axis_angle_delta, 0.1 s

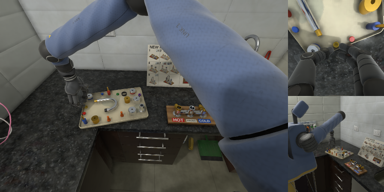R 704 320 53, 0 1 -100, -93 36 0, 13, tips 0 -19 177, 15 18 178, -15 17 178. Base. Head -6 44. Camera 138 -8 619, 71 -7 -70, -10 -99 0

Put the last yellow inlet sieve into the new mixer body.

position: -0.1 0.0 -1.5; rotation: -0.27 0.96 -0.09 0.1; gripper: 1.3; thumb: 0.0 0.0 0.0; index: 0.0 0.0 0.0; middle: 0.0 0.0 0.0
base: 0.0 0.0 0.0
head: 0.1 0.0
